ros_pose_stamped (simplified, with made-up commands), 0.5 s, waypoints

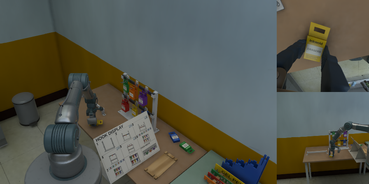R 589 352 27, 0 0 -100, -78 -63 0, 49. Base. Camera -431 -656 1240, 72 43 -55, 52 -86 1
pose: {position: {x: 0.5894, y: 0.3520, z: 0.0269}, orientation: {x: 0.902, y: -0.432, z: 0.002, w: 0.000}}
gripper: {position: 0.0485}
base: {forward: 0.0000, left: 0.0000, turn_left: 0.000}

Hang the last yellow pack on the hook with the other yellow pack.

pose: {position: {x: 0.5672, y: 0.2582, z: 0.0973}, orientation: {x: 0.899, y: -0.383, z: 0.104, w: 0.184}}
gripper: {position: 0.0446}
base: {forward: -0.0001, left: -0.0001, turn_left: 0.000}
